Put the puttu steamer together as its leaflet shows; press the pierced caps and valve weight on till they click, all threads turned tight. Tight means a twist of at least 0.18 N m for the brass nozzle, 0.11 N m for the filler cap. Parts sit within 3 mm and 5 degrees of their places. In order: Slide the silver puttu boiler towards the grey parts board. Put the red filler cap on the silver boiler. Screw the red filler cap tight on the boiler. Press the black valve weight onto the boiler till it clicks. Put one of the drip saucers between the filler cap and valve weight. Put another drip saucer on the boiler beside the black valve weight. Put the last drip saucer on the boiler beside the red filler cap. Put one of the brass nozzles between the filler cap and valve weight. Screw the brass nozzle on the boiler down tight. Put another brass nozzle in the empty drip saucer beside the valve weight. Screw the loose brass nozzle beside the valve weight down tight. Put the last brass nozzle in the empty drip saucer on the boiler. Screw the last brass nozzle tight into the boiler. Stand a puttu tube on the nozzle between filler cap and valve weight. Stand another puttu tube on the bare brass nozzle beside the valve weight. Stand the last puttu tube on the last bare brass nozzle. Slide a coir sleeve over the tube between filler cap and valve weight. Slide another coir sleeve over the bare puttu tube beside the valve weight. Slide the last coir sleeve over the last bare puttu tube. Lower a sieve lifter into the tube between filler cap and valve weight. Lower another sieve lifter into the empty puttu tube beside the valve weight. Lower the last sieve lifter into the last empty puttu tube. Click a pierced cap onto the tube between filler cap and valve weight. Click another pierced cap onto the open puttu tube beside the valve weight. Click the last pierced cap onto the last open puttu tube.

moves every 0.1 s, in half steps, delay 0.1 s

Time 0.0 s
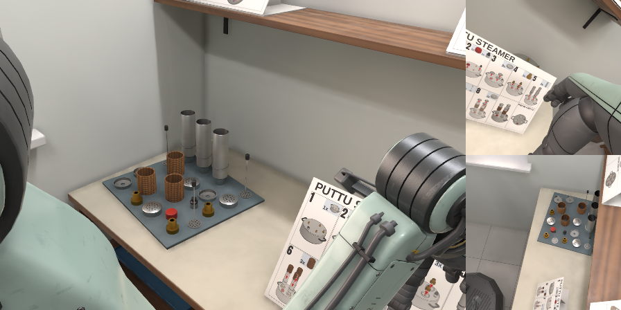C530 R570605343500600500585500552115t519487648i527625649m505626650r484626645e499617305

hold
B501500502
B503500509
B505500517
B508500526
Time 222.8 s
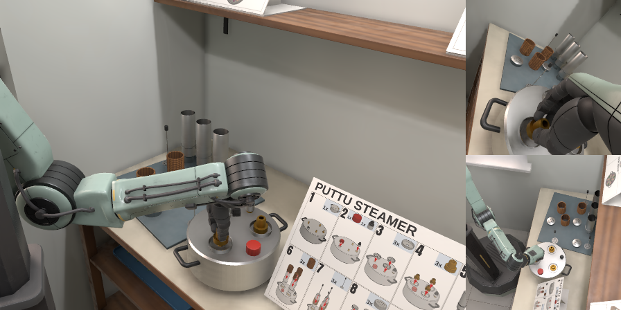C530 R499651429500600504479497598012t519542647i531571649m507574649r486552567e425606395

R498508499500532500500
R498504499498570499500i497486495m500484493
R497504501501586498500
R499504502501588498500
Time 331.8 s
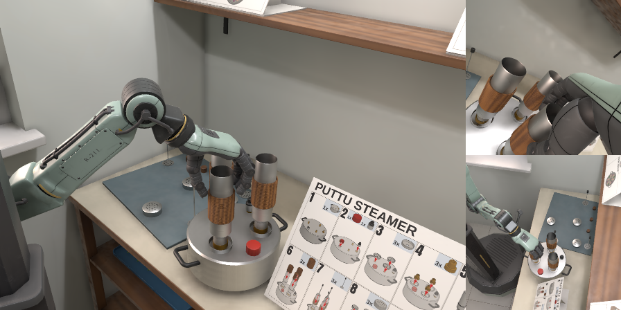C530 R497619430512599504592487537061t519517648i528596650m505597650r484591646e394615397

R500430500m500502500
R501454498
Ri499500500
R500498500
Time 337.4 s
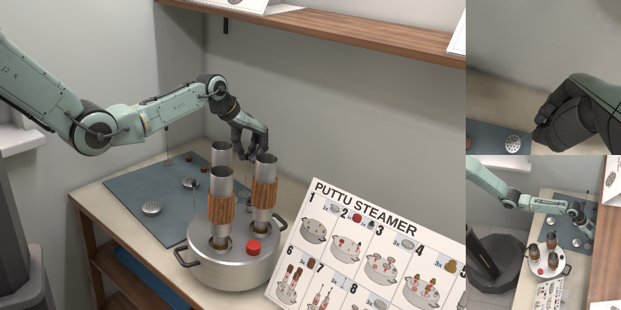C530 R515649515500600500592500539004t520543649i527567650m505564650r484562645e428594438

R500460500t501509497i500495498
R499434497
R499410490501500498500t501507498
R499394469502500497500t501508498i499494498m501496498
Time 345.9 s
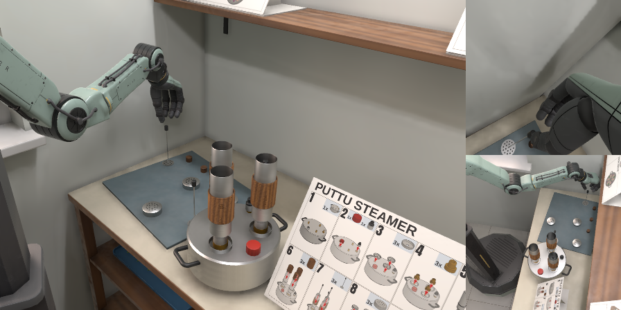C530 R447641560500600500528500596021t519536648i527576650m505576650r484577645e409594451

R500532500
R500516500
hold
hold
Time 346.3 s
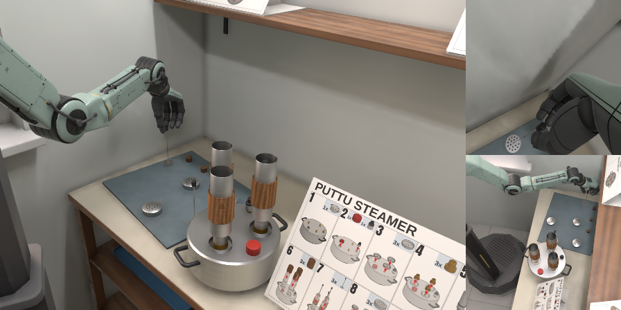C530 R447649560500600500528500596021t519536648i527576650m505576650r484577645e408595451

hold
hold
R499500502500498500500t500503500i500497500m500497500r500497500
Rt500504500i500496500m500495500r500496500
Rt500504500i500496500m500495500r500496500
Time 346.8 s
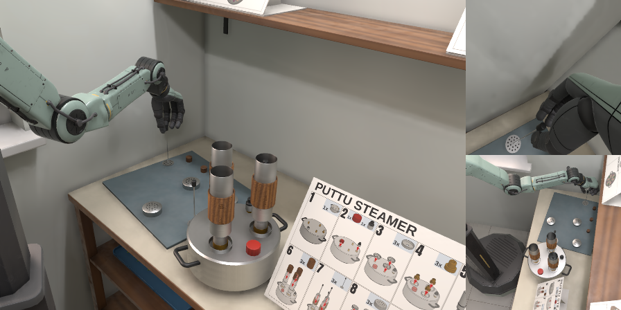C530 R447649560500600500527500596019t519537649i527575650m505575650r484575645e409595451

Rt500504500i500495500m500495500r500496500
Rt500504500i500496500m500495500r500496500
Rt500504500i500495500m500495500r500496500
Rt500504500i500495500m500495500r500496500
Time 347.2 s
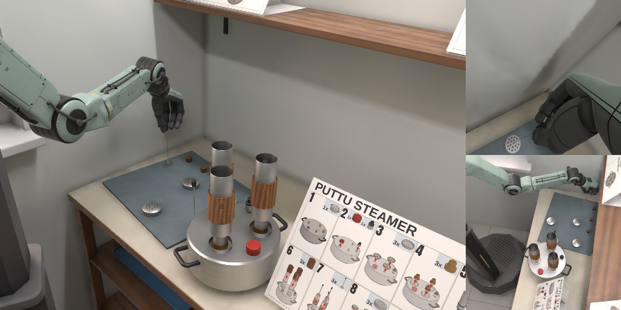C530 R447649560500600500527500596008t520542649i527570650m505568650r484570645e409594451

Rt500502500i500495500m500495500r500496500
Rt500502499i500499499m500500499r500494500
Rt501508497i500497498m500499498
Rt501513495i500495497m500499498
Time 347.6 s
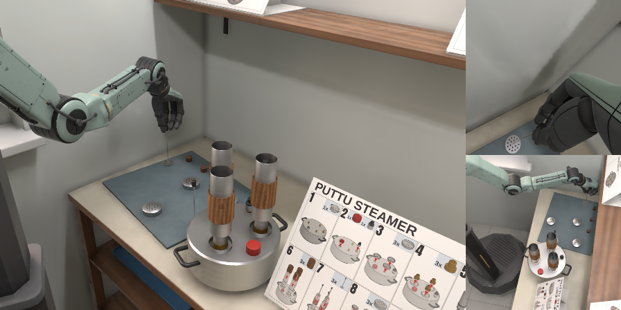C530 R447649560500600500527500596005t520542649i527567650m505566650r484565645e409594451

R500496500t501512496m500497499
R500482500500502500500i499494498
R500466496501502498500m501496498
R503444486502500497500t501508498
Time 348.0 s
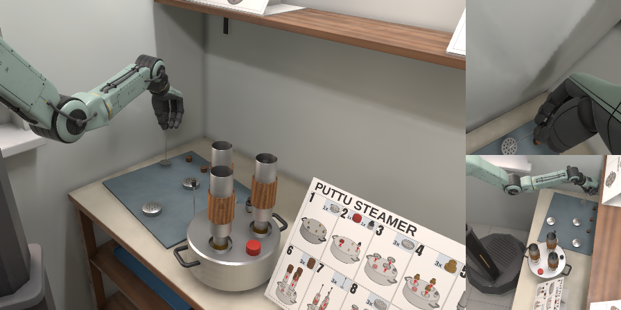C530 R447646560500600500528500596002t520546647i527567649m505567650r484563645e409595451

R508428474502500497500
R515420453501500494500
R522420434502500492500
R529424417504500493500
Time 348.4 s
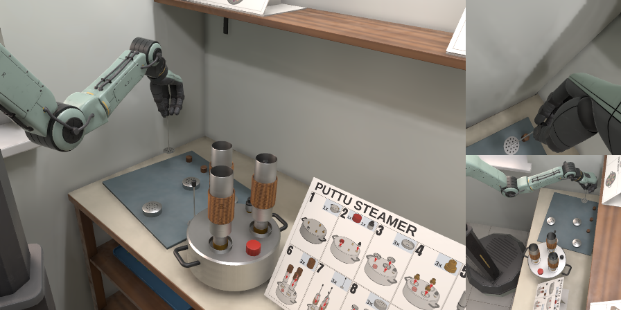C530 R450631552504600503528496596002t520546648i527567649m505566649r484563645e408597446

R532430408502500492500
R533434402502500492500
R533434402503498490500
R534436400503500490500
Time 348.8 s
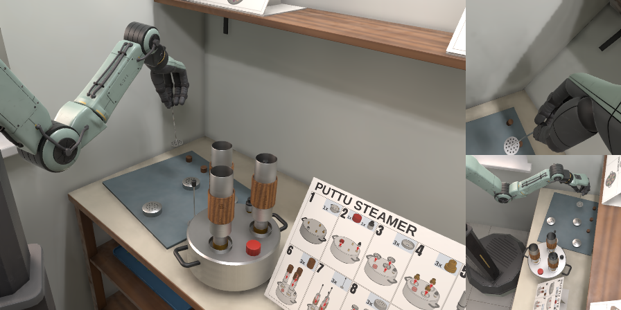C530 R456616535510599507528491596002t520546648i527567649m505566649r484563645e408603435

R534436400503500490500
R534436400504500489500
R534438400504500489500
R534438400503500490500
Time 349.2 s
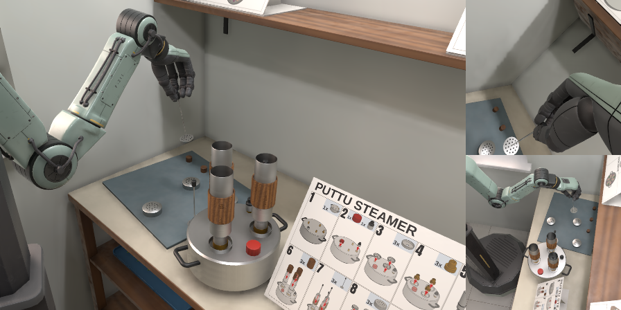C530 R465600510520597513526482595002t520546648i527567649m505566649r484563645e409607426

R536438401503500490500
R537438399501500489500
R535438398503500490500
R534436400503500490500
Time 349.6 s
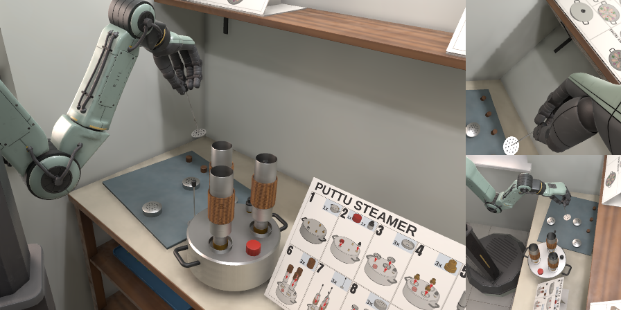C530 R471588491527595516524477594002t520546648i527567649m505566649r484563645e413608419

R534436400503500490500
R533440397502500492500
R534446395502502492500
R532468403501502494500
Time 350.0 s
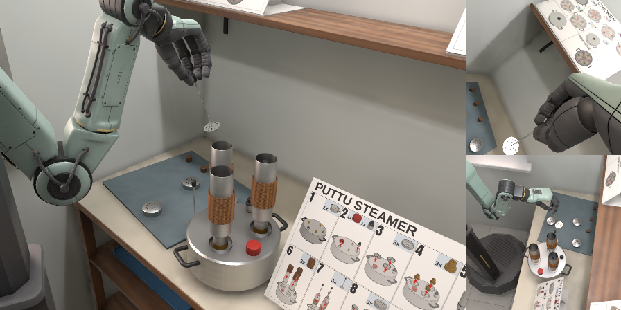C530 R480573466535592520522471593002t520546648i527567649m505566649r484563645e423606412

R525494415500500496500
R510516441
R496530470
R493524492
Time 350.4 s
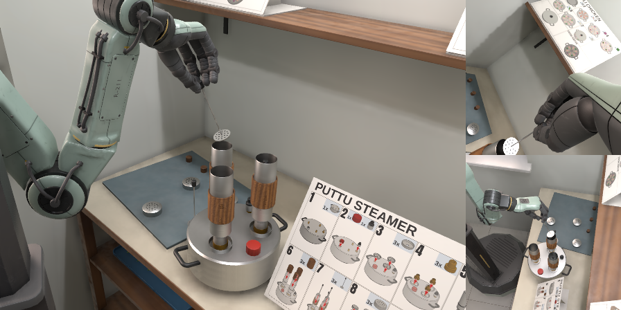C530 R484572450537590521521469593002t520546648i527567649m505566649r484563645e426606402

hold
hold
hold
R512502502501500505500
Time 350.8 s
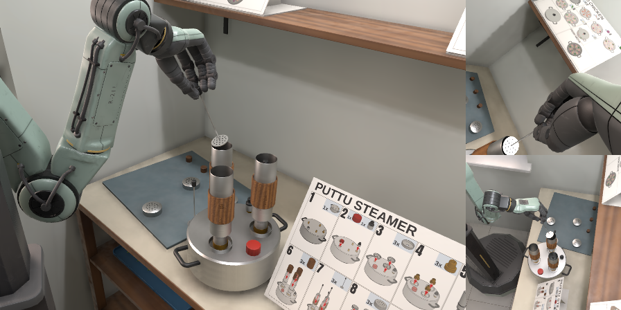C530 R483575450537590521521470593002t520546648i527567649m505566649r484563645e422607401

R521506507501500510500
R517508507
R509510505498500503500
R507518504497500505500
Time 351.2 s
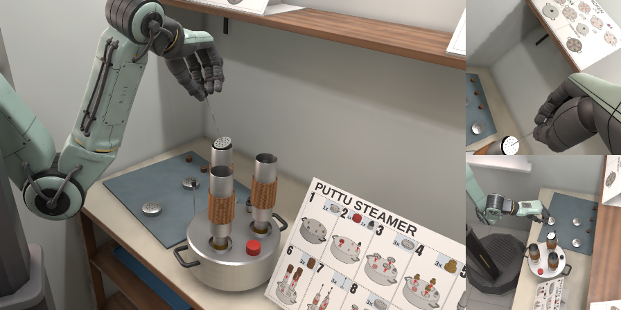C530 R486576451533592521523471593002t520546648i527567649m505566649r484563645e425606402

R510526506495500509500
R516540509493500512500
R521550512492500514500
R524554514491500516500
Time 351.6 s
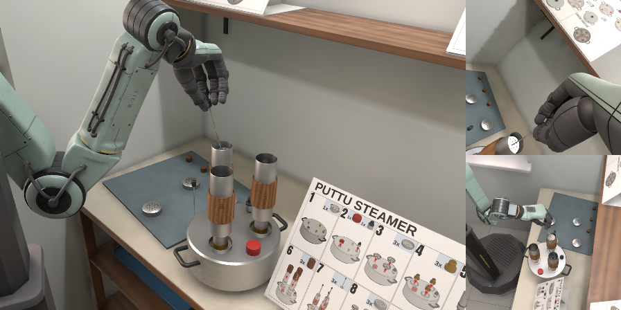C530 R489584453525595517525477594002t520546648i527567649m505566649r484563645e425606403

R524554514490500517500
R524554514490500517500
R524556514490500517500
R521556512492500514500
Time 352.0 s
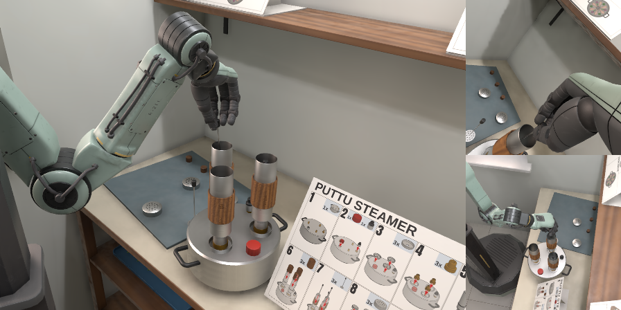C530 R494596456512599509527488596002t520546648i527567649m505566649r484563645e426605405

R516556509494500510500
R507542504
R502524501
R498510499
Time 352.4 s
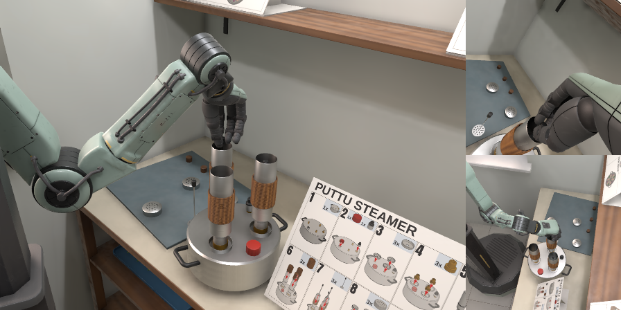C530 R497607457504600505527494596002t520546648i527567649m505566649r484563645e426605406

R498502499
hold
hold
hold
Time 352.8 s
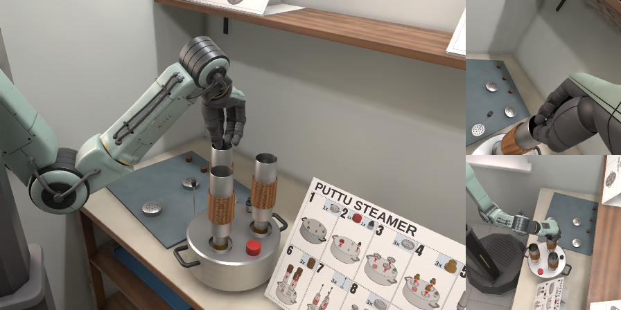C530 R497608457505600506528493596002t520546648i527567649m505566649r484563645e425606405

Rt500506498i500496498
R500500500500498500500t500502499i500499499m500499499
R500500500t500499500i500501500m500501500
R500500500500502500500r500501500
R500500500500502500500t500499500i500501500m500501500r500502500
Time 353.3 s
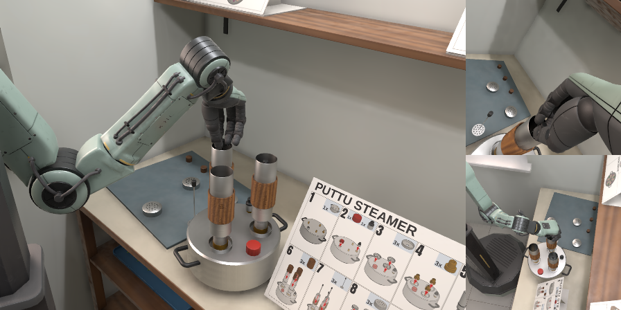C530 R497608457505600506527493596004t520545648i527568649m505567650r484563645e425606406

R498496499500498500500t500499500i500501500m500501500
R498482499t500497500i500503500m500503500r500504500
R498470503500502500500t500492500i500508500m500508500r500509500
R483464518503512499500i500507500r500511500
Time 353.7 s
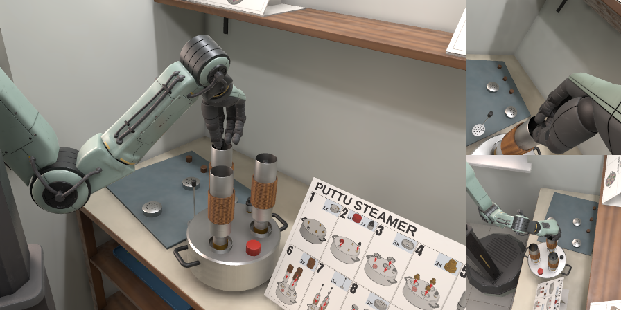C530 R497606457505600506527493596007t520543648i527569649m505569650r484565645e426605406

R462466538504522500500t500495501r500509500
R442486557507534500500
R431512569508544498500
R439544558509548496500
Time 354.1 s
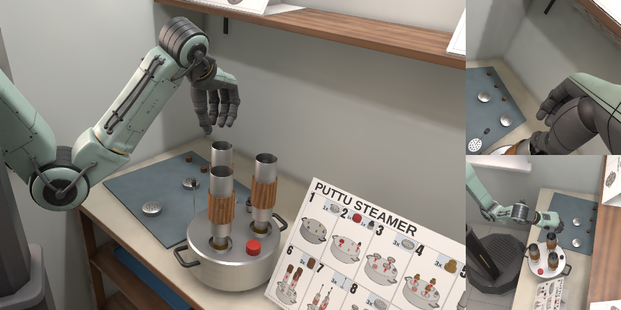C530 R491600463506600507538491592021t520536648i527576649m505576650r484576645e421607409

R458574538510550494500
R472594525511550493500
R482606515509548492500
R488612509508546491500
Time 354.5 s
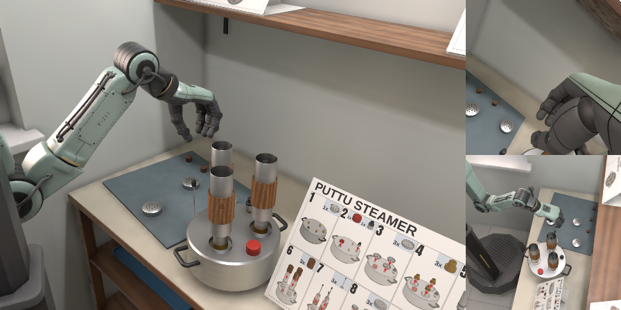C530 R479615475513598511572483567022t520536649i527576649m505577650r484576645e397614404

R491606504505536491500
R495590501503524495500
R500554500502512497500
R501520498501504498500
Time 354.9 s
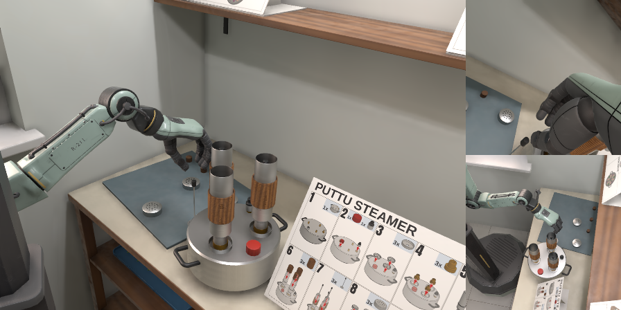C530 R478637476521597510587477544022t520536649i527576649m505577650r484576645e384615395

hold
hold
R499526502
R499552502
